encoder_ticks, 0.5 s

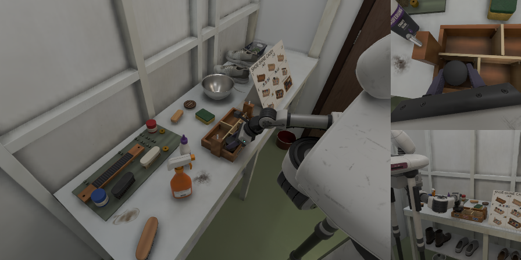R joints 110 92 -103 137 -99 45 2, 594 -159 57, 51 25 -82, 45 -89 0, 50. Torso joints 683. Base. Camera 205 398 795, 53 -47 -70, -68 -73 -3
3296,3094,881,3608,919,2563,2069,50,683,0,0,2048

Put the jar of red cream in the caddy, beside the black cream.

3298,3102,897,3612,937,2569,2068,65,683,0,0,2048
